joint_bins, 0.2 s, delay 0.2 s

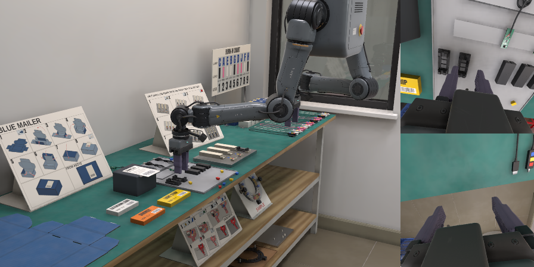R joints -29 -10 16 125 -10 -95 -9, 251 -300 911, 0 0 -100, 0 -100 0, 94. L joints 6 3 27 82 -5 -89 -22, 428 434 851, 0 0 -100, -1 -100 0, 35. Torso joints 587. Base. Camera -551 2058 1476, 47 -85 -25, -87 -49 1

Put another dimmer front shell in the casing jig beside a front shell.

128 128 128 128 128 128 128 255 128 128 128 128 128 128 128 96 128 128 128 128
